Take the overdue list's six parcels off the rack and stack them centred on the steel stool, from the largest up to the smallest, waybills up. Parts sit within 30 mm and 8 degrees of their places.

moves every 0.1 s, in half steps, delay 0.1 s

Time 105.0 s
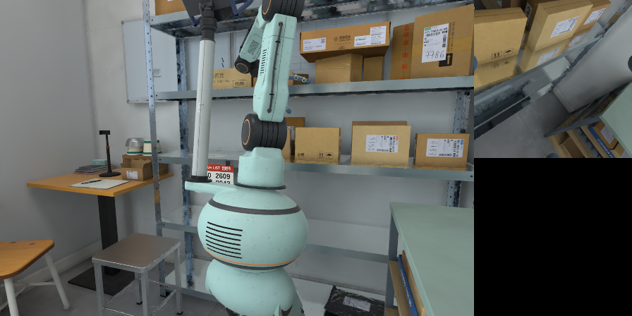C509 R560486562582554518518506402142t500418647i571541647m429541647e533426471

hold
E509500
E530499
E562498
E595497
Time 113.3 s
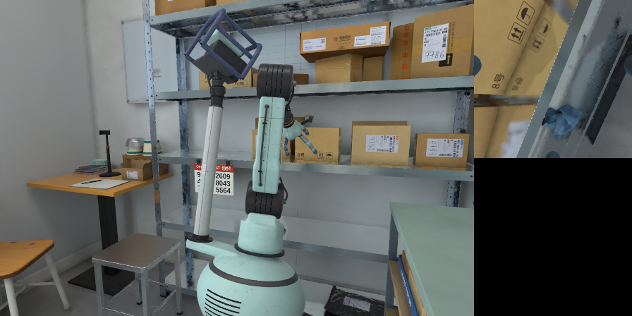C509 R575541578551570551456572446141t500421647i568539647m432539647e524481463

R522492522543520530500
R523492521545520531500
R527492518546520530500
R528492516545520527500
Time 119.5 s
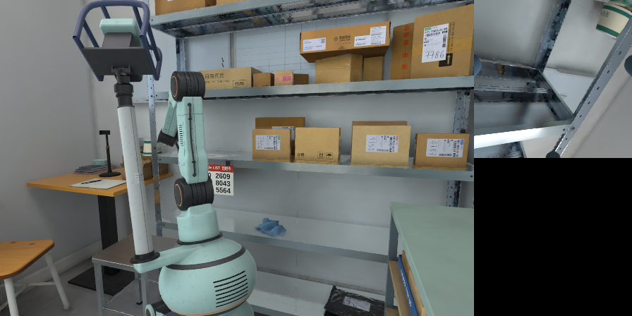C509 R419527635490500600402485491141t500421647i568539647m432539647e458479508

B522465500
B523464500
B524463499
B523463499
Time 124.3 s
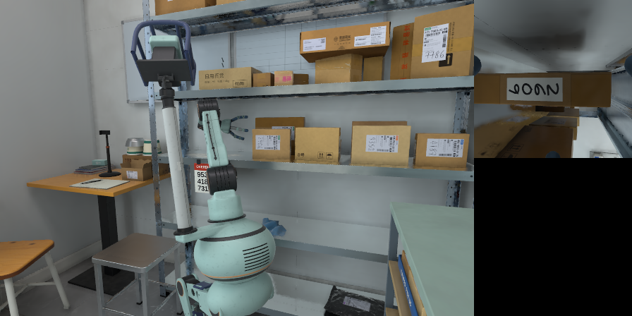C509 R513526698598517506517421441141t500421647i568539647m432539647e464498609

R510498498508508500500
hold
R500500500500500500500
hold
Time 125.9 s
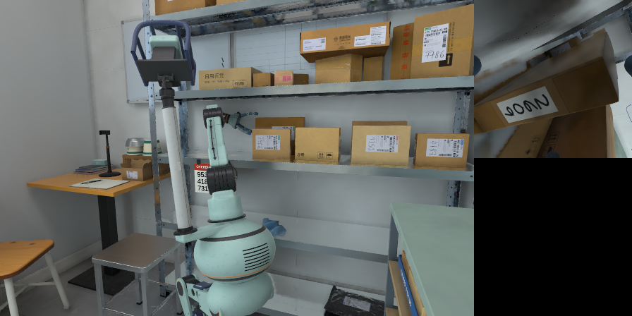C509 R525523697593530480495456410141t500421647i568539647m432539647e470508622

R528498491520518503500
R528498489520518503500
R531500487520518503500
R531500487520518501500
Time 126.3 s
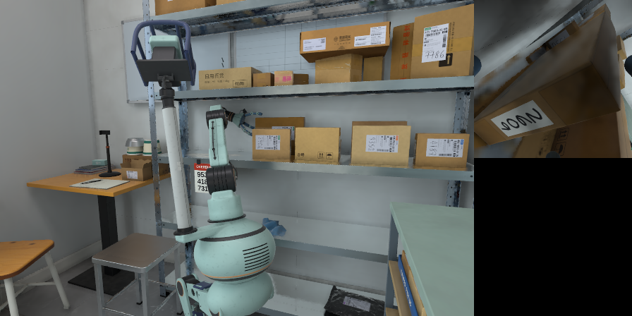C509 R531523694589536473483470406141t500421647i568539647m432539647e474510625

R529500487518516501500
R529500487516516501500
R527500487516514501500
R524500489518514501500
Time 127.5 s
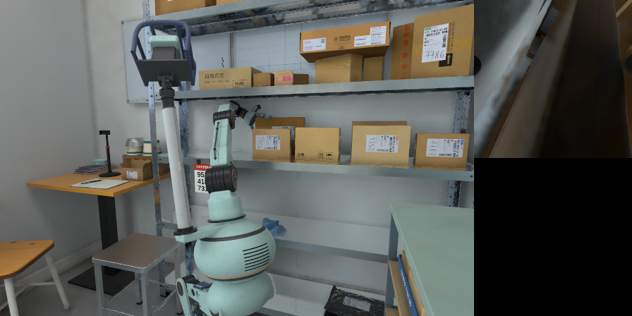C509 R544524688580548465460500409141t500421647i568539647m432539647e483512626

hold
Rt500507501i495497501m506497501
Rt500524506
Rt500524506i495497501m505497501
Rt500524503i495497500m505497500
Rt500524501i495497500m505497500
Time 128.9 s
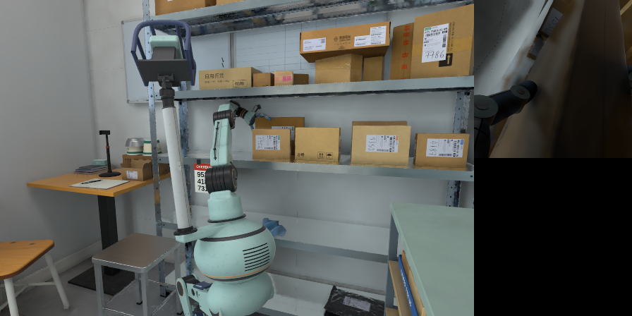C509 R545524688580548465460500408088t500475651i555537646m446535646e483511626

Rt500510497
hold
Rt500511496
Rm499497501
hold
Rt500514495m504494501
Rt500519492i490490501m512490501
Rt500523490i484486501m518486501
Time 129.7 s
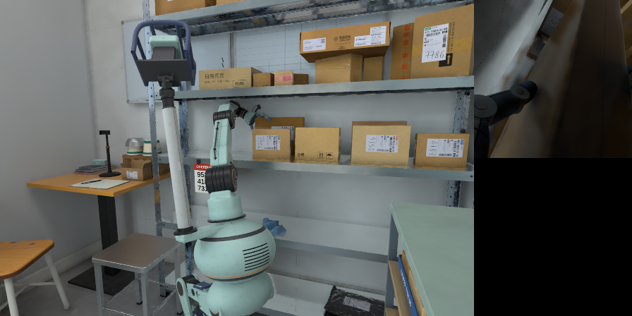C509 R544524688580549465460500408089t500475650i555537646m444536646e483511626

Rt500524490i482485501m517487501
Rm513487501
Ri488485501m510487501
Ri490484501m509487501
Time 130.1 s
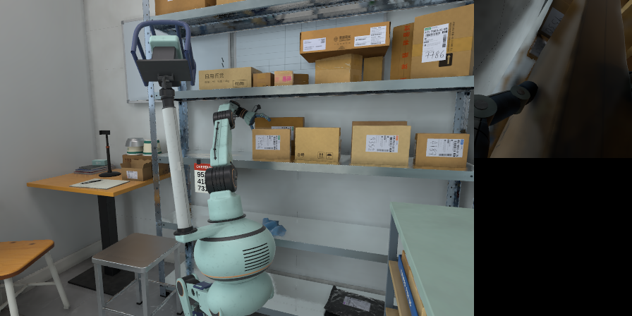C509 R544524688580548465460500408082t500475650i549536647m450535647e483511626

hold
Ri491483501m508486501
Rt500526488i488481500m512483500
Rt500532484i479475498m521478498
Ri478474498m522477498
Rt500533483i479474497m521476498
Ri481474497m519476498
hold
Ri483474498m517476498
Rt500535482i481472497m520474497
Rt500537480i479471495m522473496
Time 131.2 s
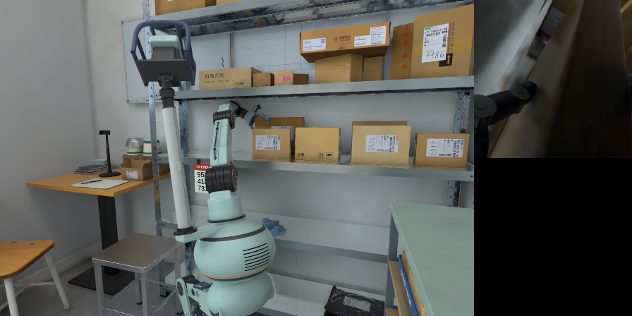C509 R544524688580549465460500408077t500474650i546534647m454533647e483511626

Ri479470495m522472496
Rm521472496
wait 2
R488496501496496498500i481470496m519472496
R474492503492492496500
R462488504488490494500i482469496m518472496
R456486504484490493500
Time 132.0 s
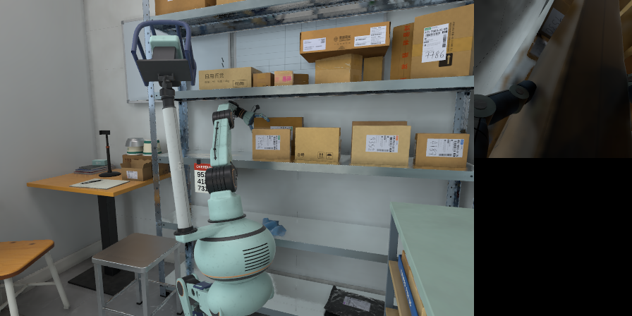C509 R541524689582546466463497407076t500474650i545534647m454532647e480510625

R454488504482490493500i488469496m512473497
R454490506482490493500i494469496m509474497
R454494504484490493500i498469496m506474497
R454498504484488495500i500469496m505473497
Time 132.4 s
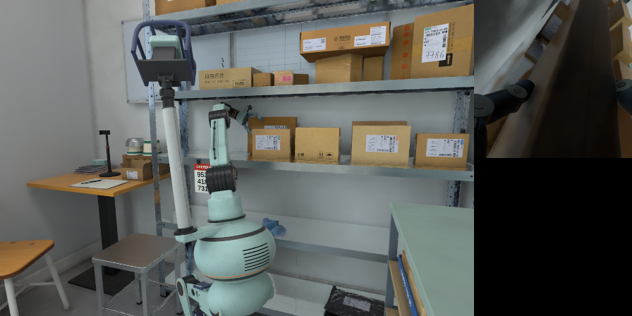C509 R532521690586539467470487405068t500472651i536532647m460530647e475510625

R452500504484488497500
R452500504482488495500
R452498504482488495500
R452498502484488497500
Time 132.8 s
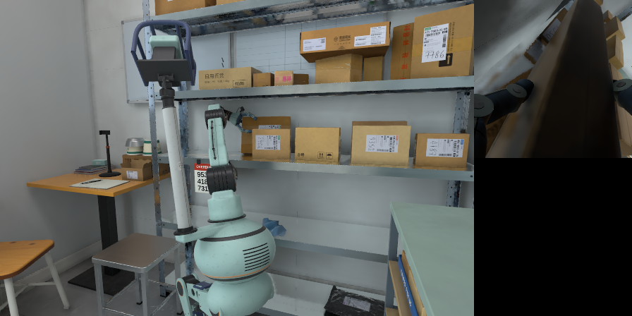C509 R522521692590534471479477405068t500471651i537531647m460529647e470509623

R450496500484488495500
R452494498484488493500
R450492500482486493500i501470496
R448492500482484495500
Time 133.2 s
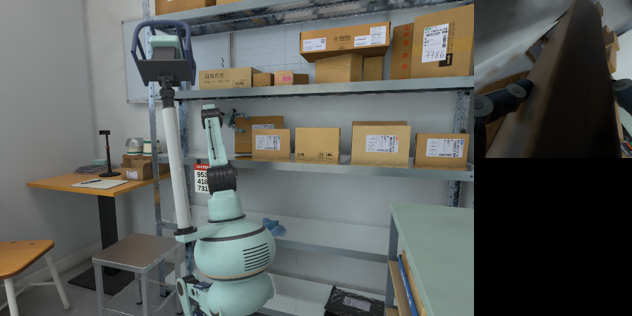C509 R511521692592530477488467407068t500471651i536531647m460529647e465508621

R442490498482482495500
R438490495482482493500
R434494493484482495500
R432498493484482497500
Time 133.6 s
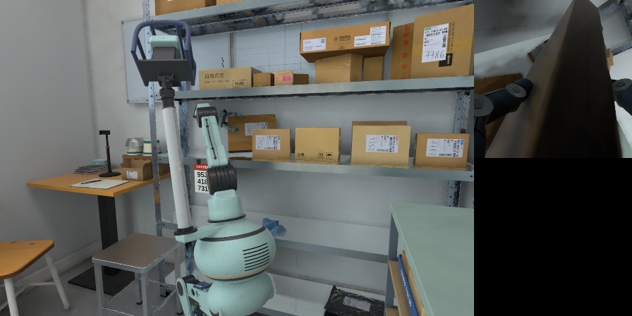C509 R499520693595527486500455411068t500471651i536531647m460528647e460505616

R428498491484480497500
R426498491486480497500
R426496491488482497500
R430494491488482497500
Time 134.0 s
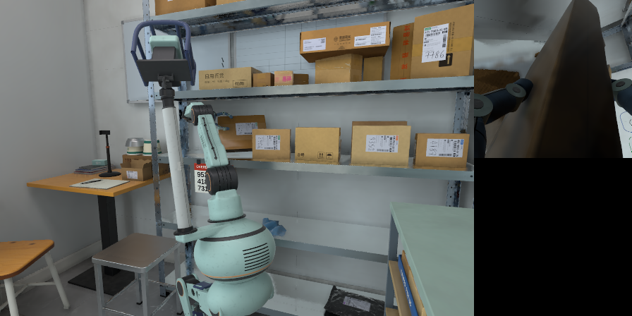C509 R483520692596528497513447416068t500470651i536531647m459528647e454503612

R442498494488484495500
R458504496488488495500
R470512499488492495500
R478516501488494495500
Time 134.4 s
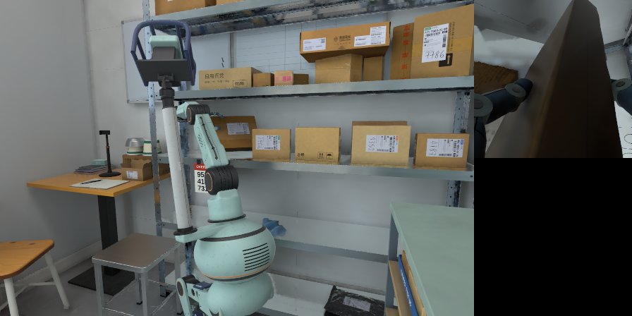C509 R472521691596529506523440423068t500470651i536531647m459528647e451503610

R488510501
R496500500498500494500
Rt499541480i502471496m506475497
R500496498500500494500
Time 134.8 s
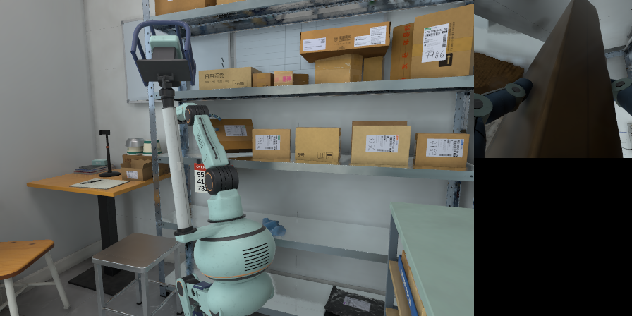C509 R469523692596529506524437426068t500470651i536531647m459528647e450504611

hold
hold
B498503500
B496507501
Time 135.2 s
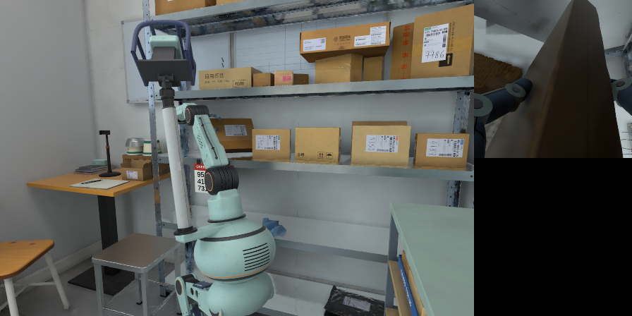C509 R469523691596529506524437426068t500470651i537531647m459527647e450504610

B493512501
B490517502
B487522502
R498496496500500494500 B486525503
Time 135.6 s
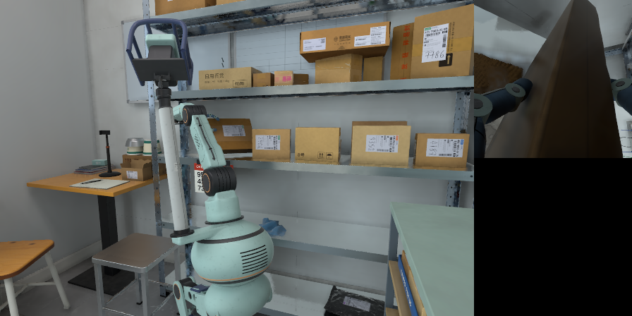C509 R465523684596529507524437426068t500470651i537530647m459527647e446504603

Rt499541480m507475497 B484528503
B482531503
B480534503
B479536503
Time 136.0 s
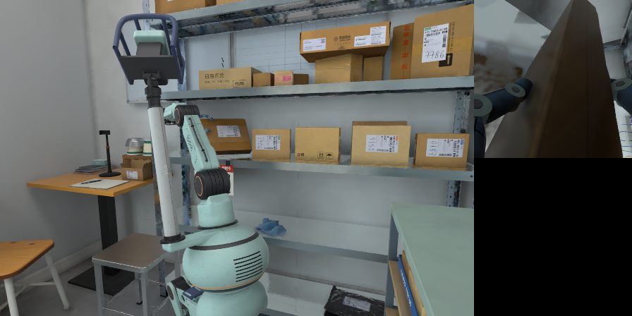C509 R457523670596528508524437426068t500470651i537530647m460527647e439504589

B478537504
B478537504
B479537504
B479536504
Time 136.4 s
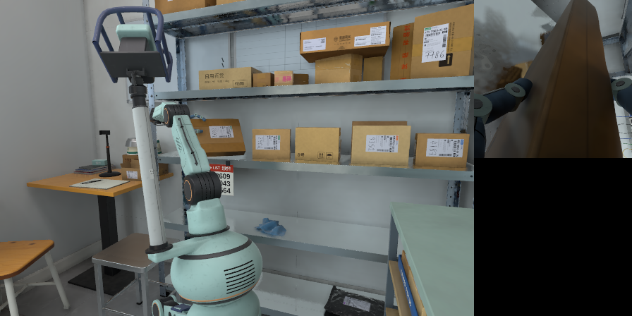C509 R447523653596528509525437426068t500470651i537530647m460527647e430504572

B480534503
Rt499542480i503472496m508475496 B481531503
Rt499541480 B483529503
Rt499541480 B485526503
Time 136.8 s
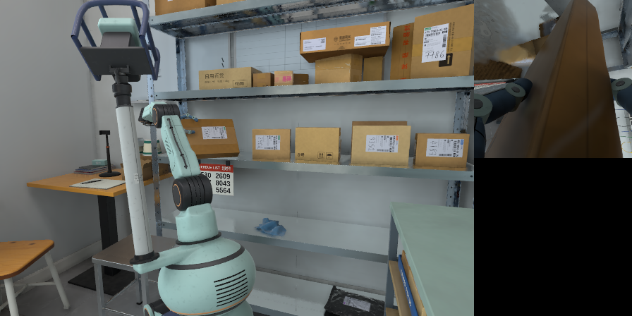C509 R439523639595528510526437427068t500470651i537530648m460527647e422504557

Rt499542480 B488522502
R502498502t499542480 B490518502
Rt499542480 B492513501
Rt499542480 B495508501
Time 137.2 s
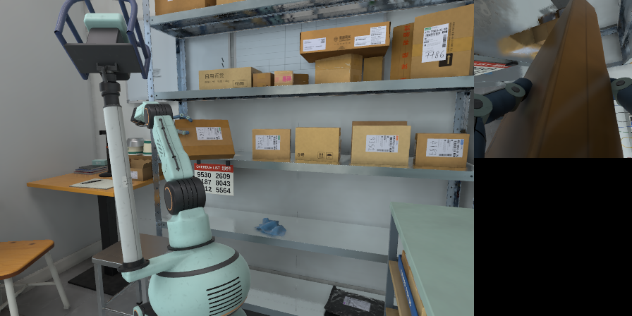C509 R434523630595528510526437427068t500470651i537530648m460527647e418504548

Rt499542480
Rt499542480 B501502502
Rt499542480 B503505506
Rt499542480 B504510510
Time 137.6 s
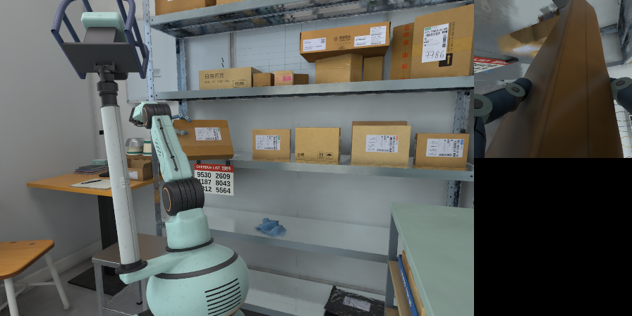C509 R432523629595528511527437427068t500469651i537530648m460527647e416504547

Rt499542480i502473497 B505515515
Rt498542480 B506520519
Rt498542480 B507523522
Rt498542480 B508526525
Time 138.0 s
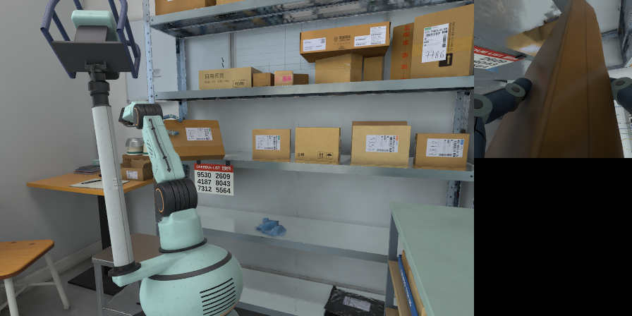C509 R416523625595528516531437428069t500469651i537530648m460527647e406504543

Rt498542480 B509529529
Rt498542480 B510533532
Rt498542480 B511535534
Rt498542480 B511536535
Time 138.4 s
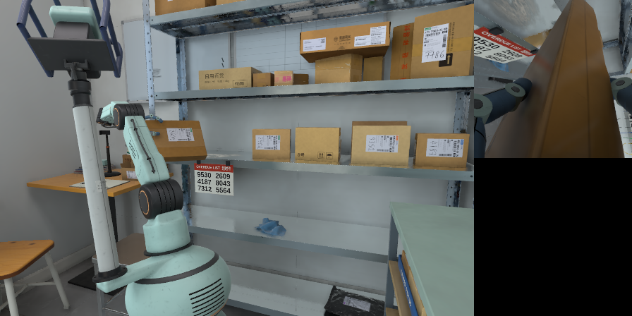C509 R391523617593528525537437432069t500469651i537530648m460527647e388504534

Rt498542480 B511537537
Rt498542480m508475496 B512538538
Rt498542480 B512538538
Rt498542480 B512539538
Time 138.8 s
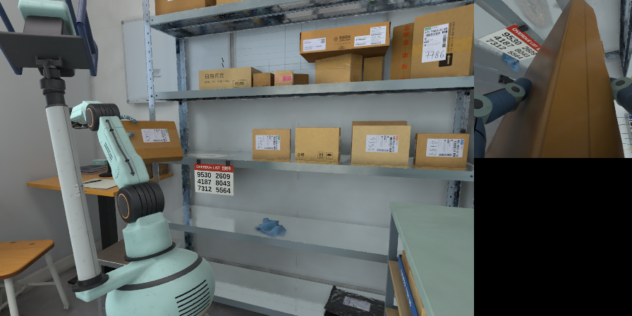C509 R362523605589528535545437436069t500469651i537530648m460527647e368504521

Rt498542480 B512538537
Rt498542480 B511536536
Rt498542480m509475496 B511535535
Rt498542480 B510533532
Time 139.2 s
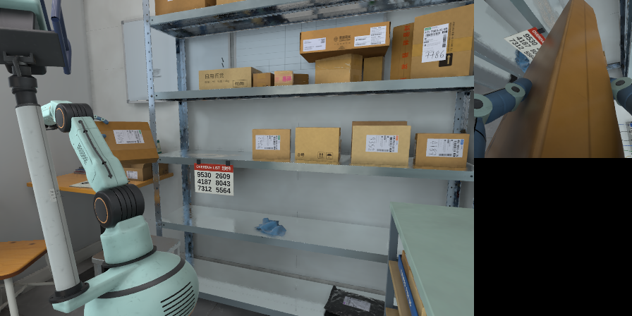C509 R335523589585528545552437442069t500469651i537530648m460527647e350504507

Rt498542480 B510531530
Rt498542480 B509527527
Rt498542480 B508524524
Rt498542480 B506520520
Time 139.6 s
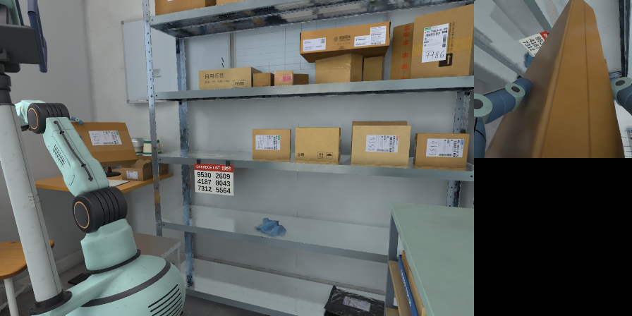C509 R315523575581528552556437446069t500469651i538530648m460527647e337504495

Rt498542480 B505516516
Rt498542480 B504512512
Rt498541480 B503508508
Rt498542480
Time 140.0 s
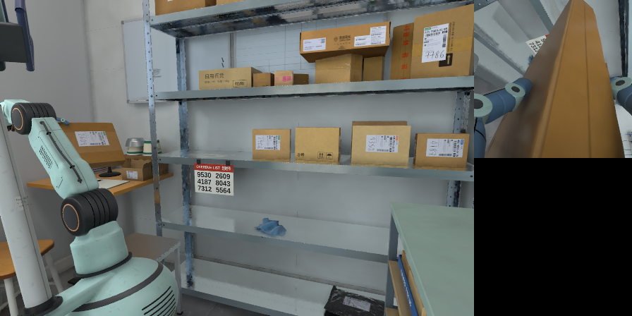C509 R306523568579528555558437448069t500469651i538530648m460527647e332504489

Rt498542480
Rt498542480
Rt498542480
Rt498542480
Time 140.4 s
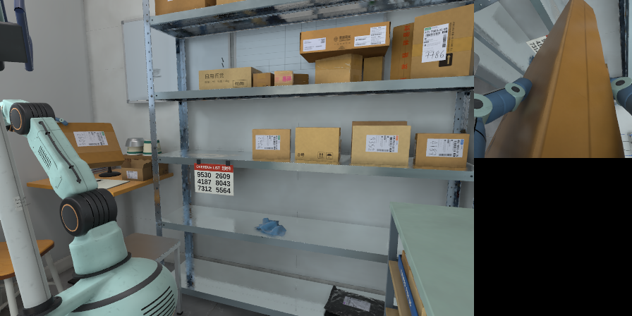C509 R307523568579528555558437448069t500469651i538530648m460527647e332504489

Rt498542480
Rt498542480
Rt498542480
Rt498542480
Rt498542480
Rt498542480
R499510502502500494500t498542480
R497526505498500492500t498542480
R495558511493500488500t498541480
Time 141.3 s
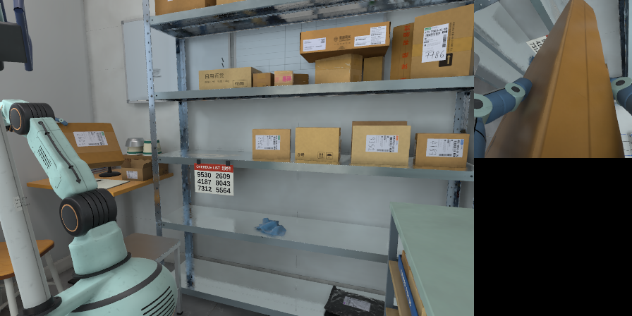C509 R306525568579528555558437449069t500469651i538530648m460527647e331505489

R495588518490500486500t498542480
R496610521487500484500t498542480
R498620521485500483500t498542480
R501622520485498483500t498542480
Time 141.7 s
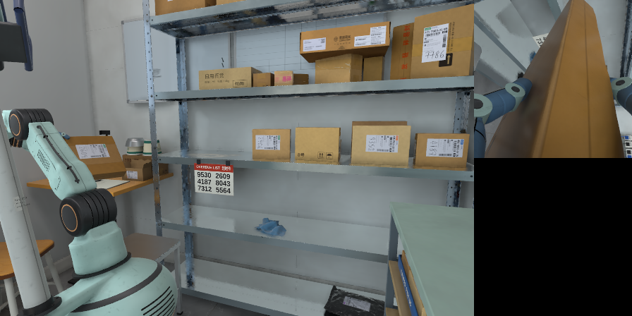C509 R306545572581527552553428455069t500469651i538530648m460527647e326512494

R505626518485496483500t498542480
R509624516485496483500t498542480
R512624515486496481500t498542480
R516624513486494481500t498542480
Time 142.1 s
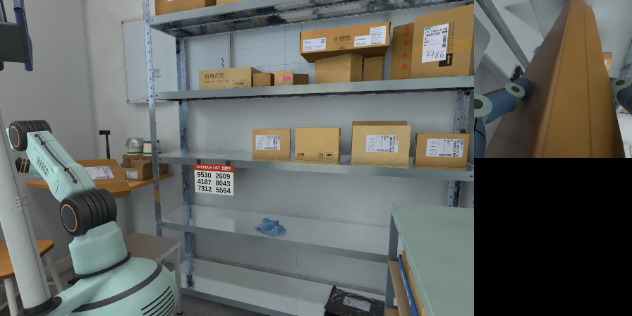C509 R307572576582525551546418466069t500469651i538530648m460527647e320522500

R519624510486494481500t498542480
R523622508489492481500t498542480
R526616508490490479500t498542480
R529616507491490477500t498542480
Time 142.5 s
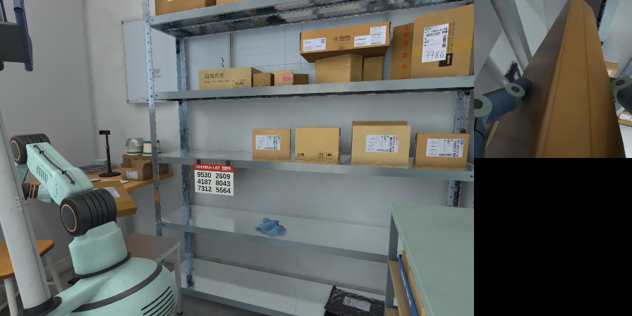C509 R312600579582521553538410477069t500469651i538530648m460527647e316535505

R530616505491488477500t498542480
R534616503492486476500t498542480
R538616501492484473500t498542480
R540618500492482473500t498542480
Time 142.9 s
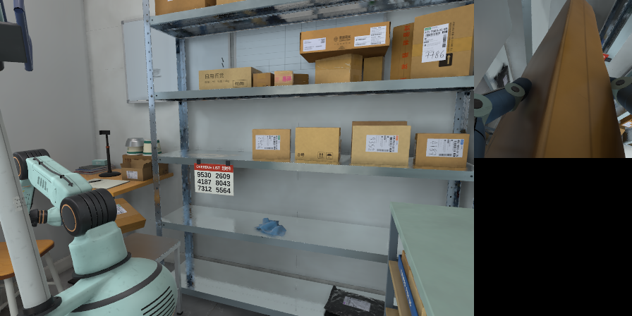C509 R319625580580514559526404487069t500469651i538530648m460527647e312551509

R540618500493480471500t498542480
R542616499494480472500t498542480
R540610498494480472500t498542480
R535600497495482475500t498542480
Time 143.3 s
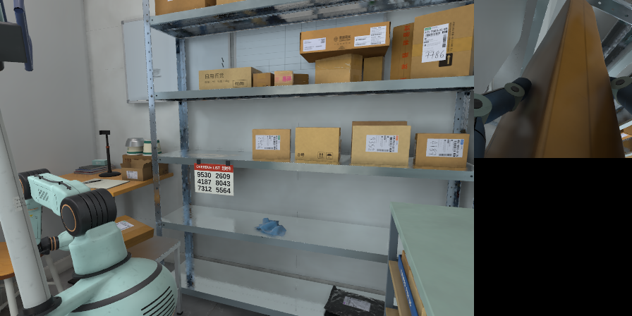C509 R328651580572505569510401497069t500469651i538529648m460527647e311572512

R526584500496484478500t498542480m508476496
R516564501498488482500t498542480
R510552499499492487500t498542480
R506538499501496491500t498542480
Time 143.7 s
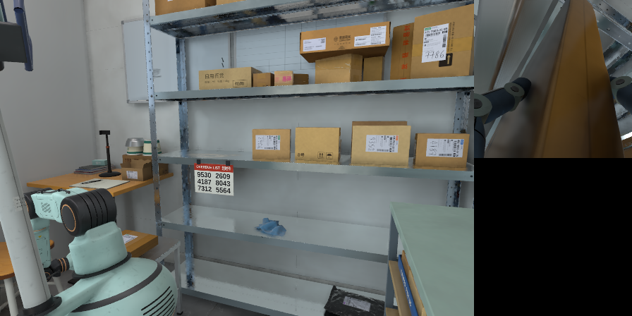C509 R332669580564500577498400502069t500469651i538529648m460527647e312587513

R504530498t498542480
R503518499t498543480
Rt498542480
Rt498542480
